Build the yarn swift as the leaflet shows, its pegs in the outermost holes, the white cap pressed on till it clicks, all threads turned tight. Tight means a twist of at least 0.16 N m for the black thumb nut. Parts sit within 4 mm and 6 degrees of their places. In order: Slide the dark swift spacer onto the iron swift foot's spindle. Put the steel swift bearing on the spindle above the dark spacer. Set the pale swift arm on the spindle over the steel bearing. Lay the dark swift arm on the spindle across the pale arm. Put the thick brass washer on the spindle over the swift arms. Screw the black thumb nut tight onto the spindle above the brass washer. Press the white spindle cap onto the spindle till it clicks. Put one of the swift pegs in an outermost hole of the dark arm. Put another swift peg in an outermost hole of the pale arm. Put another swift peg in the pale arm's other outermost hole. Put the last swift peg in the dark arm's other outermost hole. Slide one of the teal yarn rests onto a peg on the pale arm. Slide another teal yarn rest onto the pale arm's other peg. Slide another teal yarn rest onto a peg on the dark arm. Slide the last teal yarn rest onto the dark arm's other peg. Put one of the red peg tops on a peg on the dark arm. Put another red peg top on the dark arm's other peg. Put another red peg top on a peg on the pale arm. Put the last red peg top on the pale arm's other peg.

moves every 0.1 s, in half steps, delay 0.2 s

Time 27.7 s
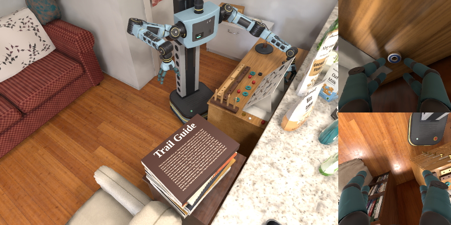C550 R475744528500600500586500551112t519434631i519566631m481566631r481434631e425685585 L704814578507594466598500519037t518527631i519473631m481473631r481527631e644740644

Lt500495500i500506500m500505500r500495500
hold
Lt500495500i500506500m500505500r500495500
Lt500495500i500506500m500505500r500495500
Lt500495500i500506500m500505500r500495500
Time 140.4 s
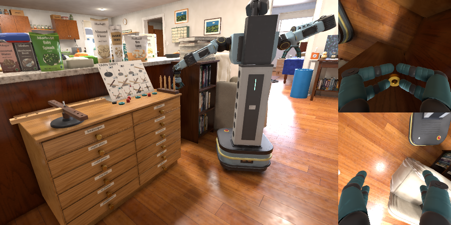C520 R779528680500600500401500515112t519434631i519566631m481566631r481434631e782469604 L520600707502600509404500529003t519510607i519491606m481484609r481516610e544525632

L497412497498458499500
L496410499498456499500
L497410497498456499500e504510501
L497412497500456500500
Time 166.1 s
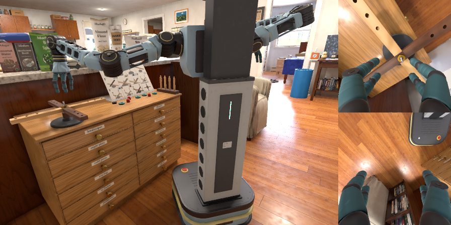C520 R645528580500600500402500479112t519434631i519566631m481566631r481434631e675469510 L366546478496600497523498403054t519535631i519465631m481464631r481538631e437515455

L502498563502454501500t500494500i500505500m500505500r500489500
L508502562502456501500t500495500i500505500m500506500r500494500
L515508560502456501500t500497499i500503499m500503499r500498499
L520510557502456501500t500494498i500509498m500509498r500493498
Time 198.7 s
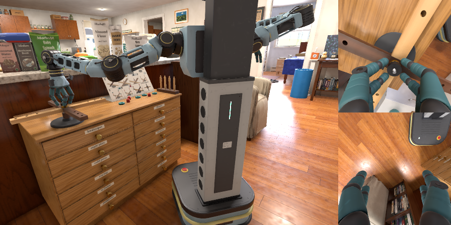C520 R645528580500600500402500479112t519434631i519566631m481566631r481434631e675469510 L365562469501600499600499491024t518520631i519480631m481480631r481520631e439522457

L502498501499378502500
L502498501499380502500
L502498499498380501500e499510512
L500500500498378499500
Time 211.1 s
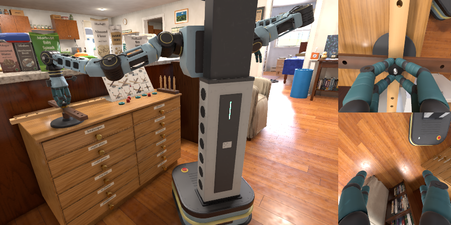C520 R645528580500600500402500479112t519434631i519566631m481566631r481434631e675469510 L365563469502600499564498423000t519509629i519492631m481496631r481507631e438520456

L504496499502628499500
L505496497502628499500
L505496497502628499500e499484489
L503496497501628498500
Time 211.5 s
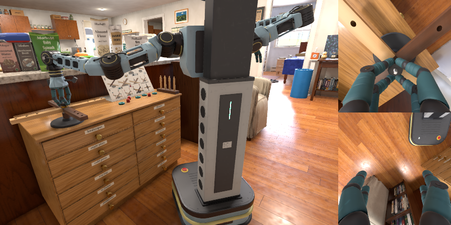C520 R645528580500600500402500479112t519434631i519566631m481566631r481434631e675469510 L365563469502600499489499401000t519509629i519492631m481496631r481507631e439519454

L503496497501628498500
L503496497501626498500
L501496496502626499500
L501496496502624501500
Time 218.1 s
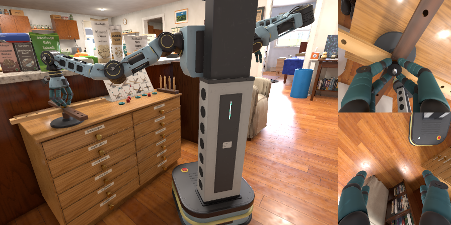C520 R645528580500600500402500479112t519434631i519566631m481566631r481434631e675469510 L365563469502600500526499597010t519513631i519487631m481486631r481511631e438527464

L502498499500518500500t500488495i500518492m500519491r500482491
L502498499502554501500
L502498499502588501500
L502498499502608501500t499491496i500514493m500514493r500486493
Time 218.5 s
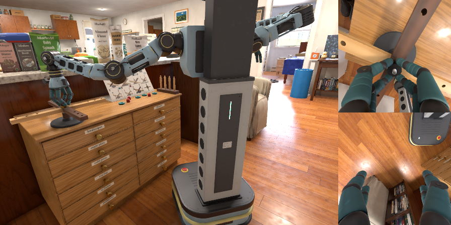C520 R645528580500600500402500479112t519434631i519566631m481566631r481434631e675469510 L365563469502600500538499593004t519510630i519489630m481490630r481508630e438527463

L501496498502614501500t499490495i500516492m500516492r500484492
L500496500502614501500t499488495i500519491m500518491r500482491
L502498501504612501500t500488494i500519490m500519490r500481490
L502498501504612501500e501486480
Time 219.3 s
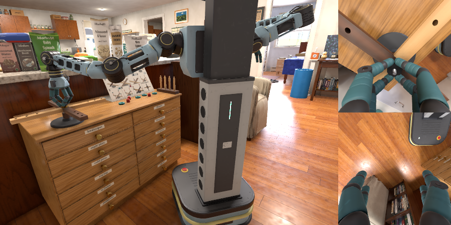C520 R645528580500600500402500479112t519434631i519566631m481566631r481434631e675469510 L365564469502600501598498478000t520506628i519491629m481492629r481507629e439523458

L502496501502612501500
L502496501502612501500
L502496501502602501500
L502496501502578499500
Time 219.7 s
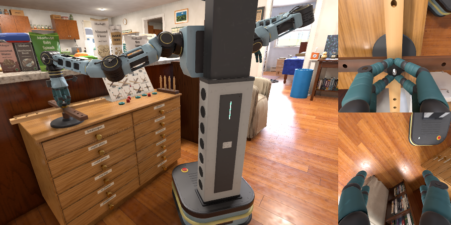C520 R645528580500600500402500479112t519434631i519566631m481566631r481434631e675469510 L365564469502600500560499420000t520506628i519491629m481493629r481507629e439521456

L502496501502556499500
L502496501502544501500
L504496499502540501500
L504496499502540501500
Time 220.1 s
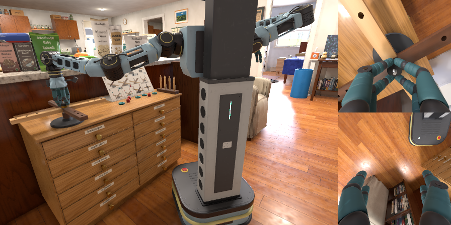C520 R645528580500600500402500479112t519434631i519566631m481566631r481434631e675469510 L365564469502600501522500402000t520506628i519491629m481493629r481507630e439520455

L504496499500536500500
L504496501500528500500
L504496501500520500500
L502496499500494500500
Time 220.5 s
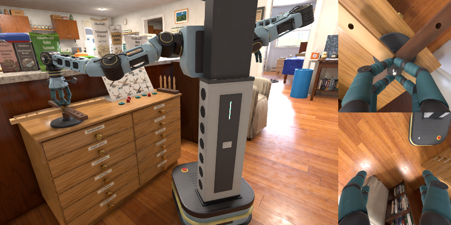C520 R645528580500600500402500479112t519434631i519566631m481566631r481434631e675469510 L365564469502600500500500400000t520505628i519491629m481494629r481508630e439520455

hold
hold
hold
hold
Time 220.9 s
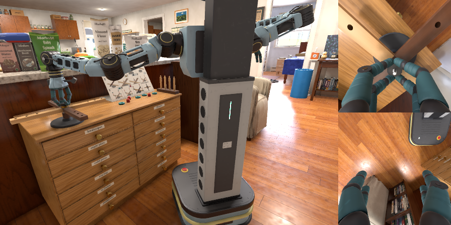C520 R645528580500600500402500479112t519434631i519566631m481566631r481434631e675469510 L365564469502600500503500400000t520505628i519491629m481494629r481508630e439520455

L502496499500508500500
L502496499500516500500
L502496499500522500500
L504496499502522501500
L502498499500500500500
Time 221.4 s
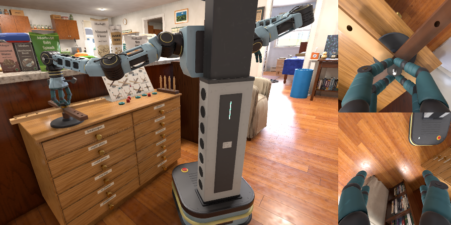C520 R645528580500600500402500479112t519434631i519566631m481566631r481434631e675469510 L365564469502600500497500400000t520505628i519491629m481494628r481508630e439520455

hold
hold
hold
hold
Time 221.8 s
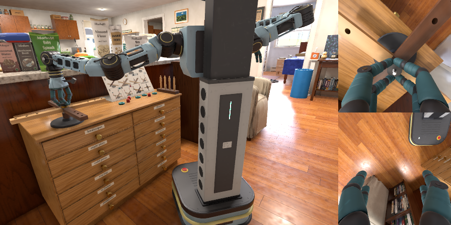C520 R645528580500600500402500479112t519434631i519566631m481566631r481434631e675469510 L365564469502600500496500400000t520505628i519491629m481494628r481508630e439520455

hold
Lt499496498i500514493m500511494r500486493
Lt499506501i500502498m500498499r500499498
Lt499517503i500489501m500485502r500513501
Lt499519503i500485502m500482503r500517502
Lt499519503i500484502m500480503r500518502
Lt499508501m500482502r500509501
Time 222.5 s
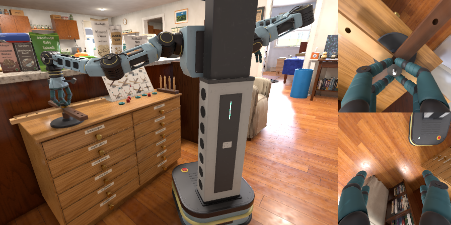C520 R645528580500600500402500479112t519434631i519566631m481566631r481434631e675469510 L365564468502600500496500400013t520515630i519486630m481490628r481513630e439520455

Lt499501500i500496500m500494500r500503500
Li500500499m500501500
Li500501500
hold
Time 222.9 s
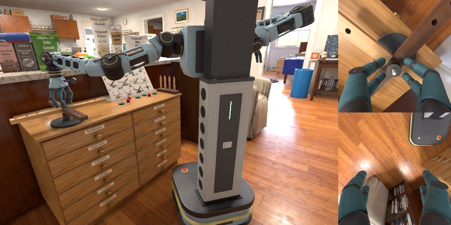C520 R645528580500600500402500479112t519434631i519566631m481566631r481434631e675469510 L365564469502600500495500400036t519526631i519474631m481472631r481525631e439520455

hold
L502476501t500495500i500505500m500505500r500495500
L500454500500498500500t500497499i500504499m500504499r500496499
L497440505501486496500t500492498i500512497m500512497r500488497
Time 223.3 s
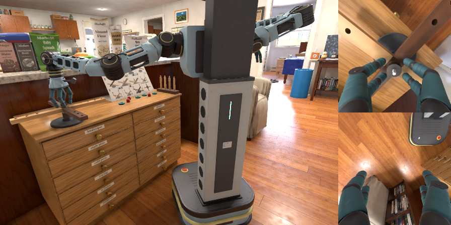C520 R645528580500600500402500479112t519434631i519566631m481566631r481434631e675469510 L365563469502600500495500400032t518524631i519475631m481476631r481524631e439520455

L491444512500474492500t500498499i500504499m500504499r500496499
L483454526501466488500t500493498i500510497m500510497r500490497
L480466538501462488500t500502502i500497502m500496502r500504502
L483476549501460488500t500503502
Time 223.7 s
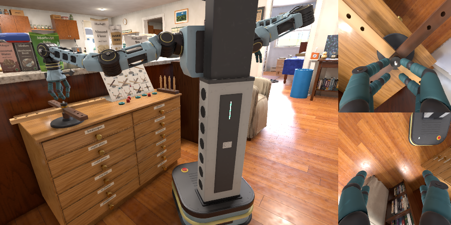C520 R645528580500600500402500479112t519434631i519566631m481566631r481434631e675469510 L364553471506600501508501400018t518518629i519484629m481484629r481516629e435513459

L490484553503458488500m500494502
L498488555503458488500t500501500
L504492555505458489500r500501500
L510494554507458489500i500499500
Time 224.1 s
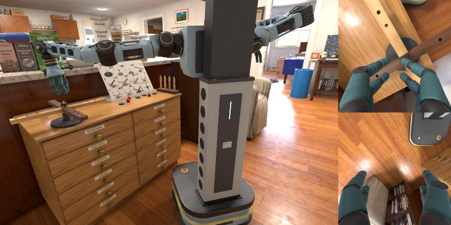C520 R645528580500600500402500479112t519434631i519566631m481566631r481434631e675469510 L362550480513599505534500406024t518521631i519480631m481480631r481520631e430503470

L515496554509458490500
L519498555509460490500
L521500555509460490500
L523502556511460490500
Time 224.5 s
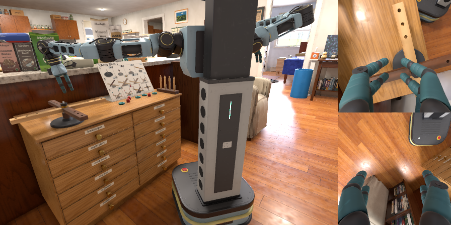C520 R645528580500600500402500479112t519434631i519566631m481566631r481434631e675469510 L364549490518598512557500418025t518520631i519480631m481479631r481521631e430502472

L523502556511458490500
L521504555513458491500e507528481
L519504555513460491500
L515508554515460491500
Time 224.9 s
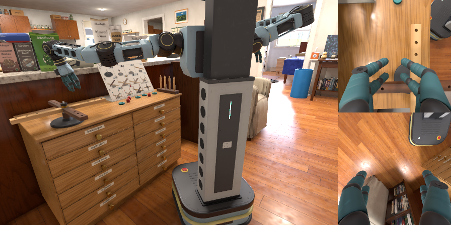C520 R645528580500600500402500479112t519434631i519566631m481566631r481434631e675469510 L368550501519596522577500436025t518520631i519479631m481479631r481521631e431507469

L510510554514460493500
L502514554514458493500
L494518554514458495500
L485524548516458496500
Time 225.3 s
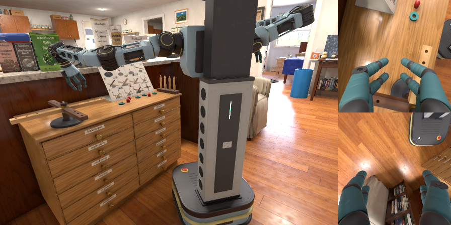C520 R645528580500600500402500479112t519434631i519566631m481566631r481434631e675469510 L369551511516593533590499457025t518520631i519479631m481479631r481521631e432512467

L479528542515460498500
L476530535515462500500
L480530528513466499500
L487522517508478500500
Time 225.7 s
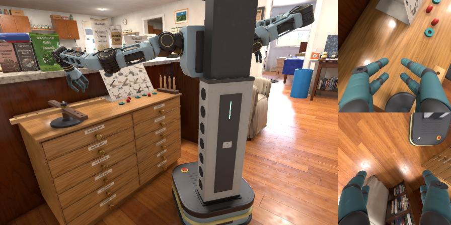C520 R645528580500600500402500479112t519434631i519566631m481566631r481434631e675469510 L366556519509590543598499481025t518520631i519479631m481479631r481521631e432515469

hold
hold
hold
hold
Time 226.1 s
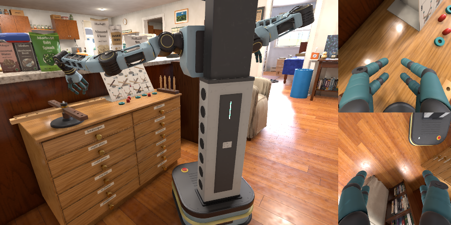C520 R645528580500600500402500479112t519434631i519566631m481566631r481434631e675469510 L364559522505588547600499491025t518520631i519479631m481479631r481521631e433517469

B501499500
B503495501
B506489503
B509484504
B513479505
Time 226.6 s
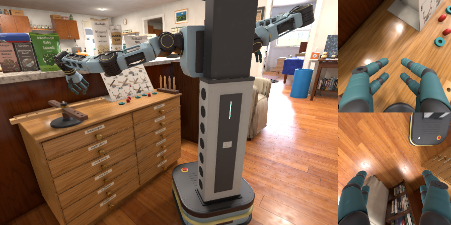C520 R646528581500600500402500478112t519434631i519566631m481566631r481434631e677469512 L365560522505588547600499491025t518520631i519479631m481479631r481521631e435517470

B516473506
B519468508
B521464509
B524459510
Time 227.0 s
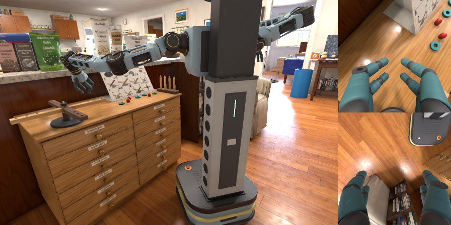C520 R653528591500600500403500477112t519434631i519566631m481566631r481434631e686469523 L373559527504588547600500493025t518520631i519479631m481479631r481521631e445517477

B527455510
B529452511
B531449512
B533445513
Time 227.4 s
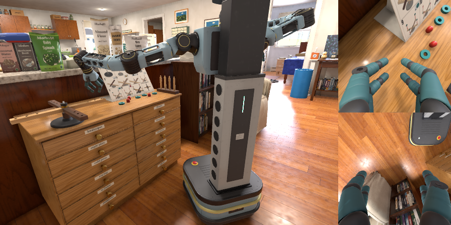C520 R665528609500600500403500474112t519434631i519566631m481566631r481434631e701469543 L387559536502588547600500496025t518520631i519479631m481479631r481521631e461517488

B534443514
B535441514
B536439515
B537438515
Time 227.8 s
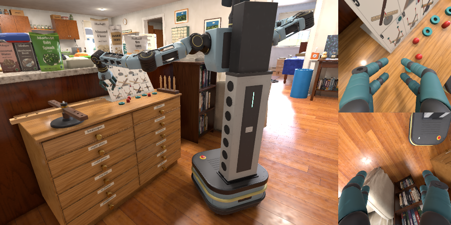C520 R680528633500600500405500470112t519434631i519566631m481566631r481434631e719469569 L406559549500588547600500500025t518520631i519479631m481479631r481521631e482517504

B538438515
B538438515
B537438515
B536439514
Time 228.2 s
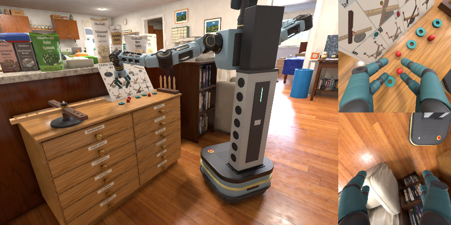C520 R696528660500600500406500466112t519434631i519566631m481566631r481434631e737469598 L426559564498588547600500504025t518520631i519479631m481479631r481521631e503517523

B535441514
B535442514
B533444513
B531447513
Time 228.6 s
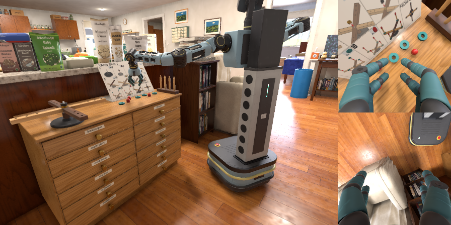C520 R711528687500600500408500461112t519434631i519566631m481566631r481434631e754469627 L444559579496588547600500509025t518520631i519479631m481479631r481521631e524517542

B530451512
B528455511
B525458510
B522462509
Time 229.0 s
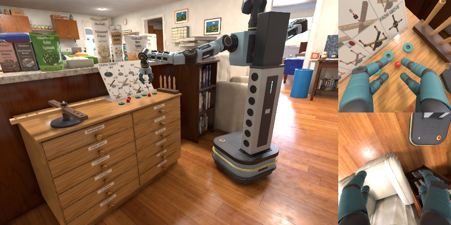C520 R722528712500600500409500458112t519434631i519566631m481566631r481434631e767469652 L460559593494588547599500513025t518520631i519479631m481479631r481521631e540517558

B519467508
B516472507
B514477505
B511483504
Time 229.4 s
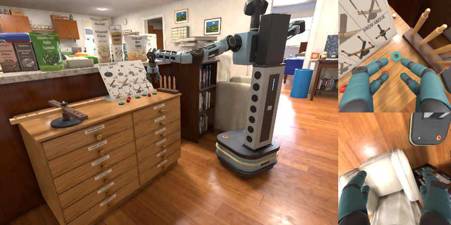C520 R729529728500600500410500456112t519434631i519566631m481566631r481434631e775469669 L470559603493588547599500515025t518520631i519479631m481479631r481521631e551517569

B507488503
B504493502
hold
hold
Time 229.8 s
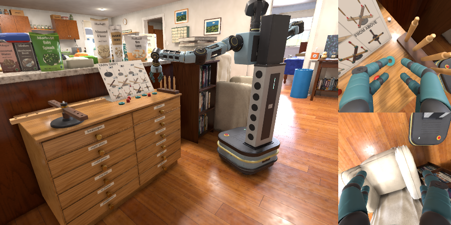C520 R732528736500600500411500455112t519434631i519566631m481566631r481434631e778469675 L475559608492588547599500516025t518520631i519479631m481479631r481521631e555517574

hold
hold
hold
L507476506504490501500
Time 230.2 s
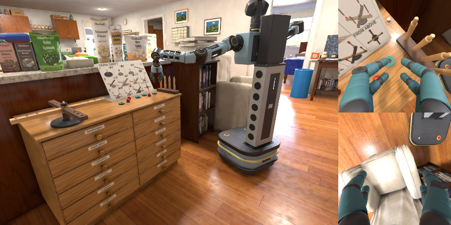C520 R732528736500600500411500455112t519434631i519566631m481566631r481434631e778469675 L474559608493588547599500516025t518520631i519479631m481479631r481521631e555517574

L513454512506480502500
L527438524510470503500
L540432535512464503500
L549436548511460505500
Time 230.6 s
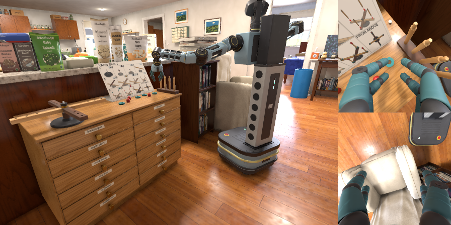C520 R732528736500600500411500455112t519434631i519566631m481566631r481434631e778469675 L476554609488587548597500524025t518520631i519479631m481479631r481521631e558520571

L557444558511460505500
L559456567513460505500
L561466574513460505500
L558480579513460507500e533534494
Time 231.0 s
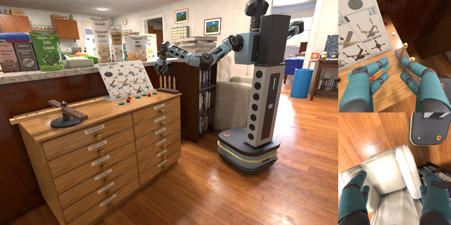C520 R732528736500600500411500455112t519434631i519566631m481566631r481434631e778469675 L484544618473583548588501547025t518520631i519479631m481479631r481521631e565530567

L554490585513460507500
L547506589512460509500
L538516591512460509500
L524530589510460509500
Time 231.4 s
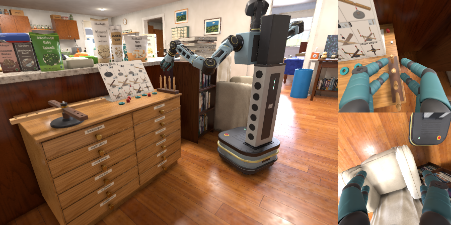C520 R732528736500600500411500455112t519434631i519566631m481566631r481434631e778469676 L494540632457578545573501569025t518520631i519479631m481479631r481521631e570535566

L508540587510460511500
L485548579509460513500e470494529
L467554570507462512500
L450556555507462512500
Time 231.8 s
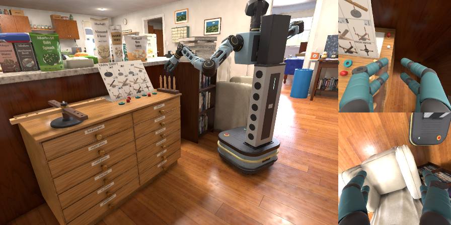C520 R732528736500600500411500455112t519434631i519566631m481566631r481434631e778469675 L497546648441573536552501585025t518520631i519479631m481479631r481521631e567536571

L437556541505460512500
L426552530505458514500
L418548520502458515500
L416546513502460515500
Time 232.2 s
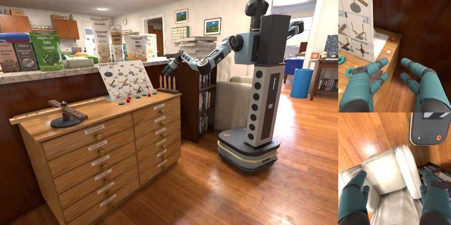C520 R732528736500600500411500455112t519434631i519566631m481566631r481434631e778469675 L488556658429567522529500596025t518520631i519479631m481479631r481521631e561536582

L416544507502460515500
L418544503500462515500
L423542501499464512500
L439536496497474510500
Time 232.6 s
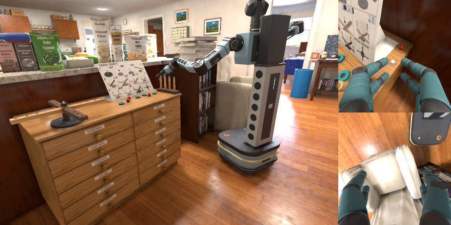C520 R732528736500600500411500455112t519434631i519566631m481566631r481434631e778469675 L472564661420560503503500600025t518520631i519479631m481479631r481521631e559539598

L454528494498486506500
L473518493
hold
hold
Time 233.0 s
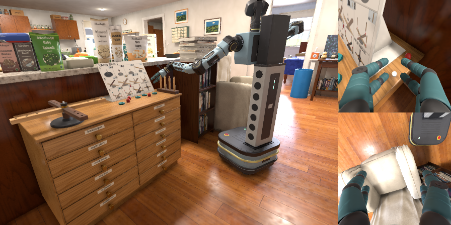C520 R732528736500600500411500455112t519434631i519566631m481566631r481434631e778469675 L461570661418556491489500599025t518520631i519479631m481479631r481521631e558539610

hold
hold
hold
hold
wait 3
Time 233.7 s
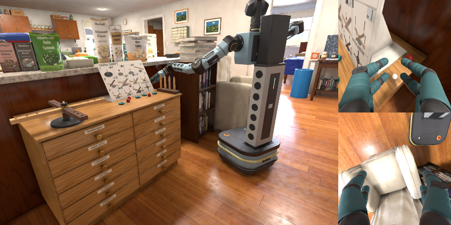C520 R732528736500600500411500455112t519434631i519566631m481566631r481434631e778469675 L460571660418556490489501599025t518520631i519479631m481479631r481521631e558539610

L499500498
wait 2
L502498499
hold
L501502498
L493518496
L486534496502500501500
L484542498
